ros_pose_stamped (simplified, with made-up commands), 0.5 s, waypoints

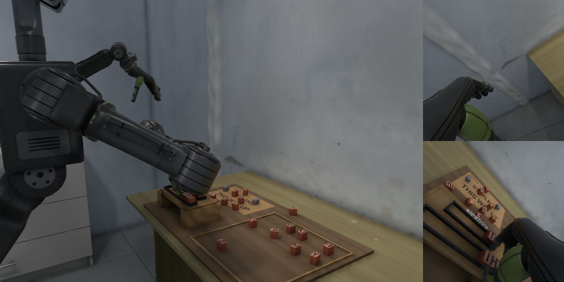R 396 -79 104, 5 -16 -98, 100 1 5, 17, tips 16 23 124, 16 65 126, 7 45 63, -10 43 56, -22 41 51. L 462 420 354, -1 0 -100, -100 -9 1, 96, tips 15 12 123, 21 -106 124, 4 -106 125, -13 -107 122, -28 -104 102. Base. Camera -33 -952 462, 50 84 -20, 86 -52 -1
right_pose: {position: {x: 0.3959, y: -0.0793, z: 0.1037}, orientation: {x: 0.704, y: 0.705, z: -0.039, w: 0.078}}
right_gripper: {position: 0.0168}
right_thumb: {thumb_x: 0.0157, thumb_y: 0.0234, thumb_z: 0.1240}
right_index: {index_x: 0.0157, index_y: 0.0653, index_z: 0.1256}
right_middle: {middle_x: 0.0067, middle_y: 0.0450, middle_z: 0.0630}
right_ring: {ring_x: -0.0098, ring_y: 0.0426, ring_z: 0.0561}
right_little: {little_x: -0.0219, little_y: 0.0414, little_z: 0.0511}
left_pose: {position: {x: 0.4618, y: 0.4196, z: 0.3541}, orientation: {x: 0.739, y: -0.673, z: -0.003, w: 0.002}}
left_gripper: {position: 0.0960}
left_thumb: {thumb_x: 0.0151, thumb_y: 0.0120, thumb_z: 0.1231}
left_index: {index_x: 0.0211, index_y: -0.1057, index_z: 0.1242}
left_middle: {middle_x: 0.0040, middle_y: -0.1062, middle_z: 0.1253}
left_ring: {ring_x: -0.0125, ring_y: -0.1069, ring_z: 0.1215}
left_little: {little_x: -0.0281, little_y: -0.1044, little_z: 0.1022}
base: {forward: 0.0000, left: 0.0000, turn_left: 0.000}

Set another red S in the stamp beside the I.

right_pose: {position: {x: 0.4284, y: -0.0699, z: 0.1189}, orientation: {x: 0.669, y: 0.738, z: -0.035, w: 0.082}}
right_gripper: {position: 0.0192}
right_thumb: {thumb_x: 0.0152, thumb_y: 0.0225, thumb_z: 0.1240}
right_index: {index_x: 0.0152, index_y: 0.0710, index_z: 0.1256}
right_middle: {middle_x: 0.0062, middle_y: 0.0431, middle_z: 0.0732}
right_ring: {ring_x: -0.0097, ring_y: 0.0411, ring_z: 0.0631}
right_little: {little_x: -0.0210, little_y: 0.0396, little_z: 0.0578}
left_pose: {position: {x: 0.4615, y: 0.4196, z: 0.3542}, orientation: {x: 0.739, y: -0.673, z: -0.003, w: 0.002}}
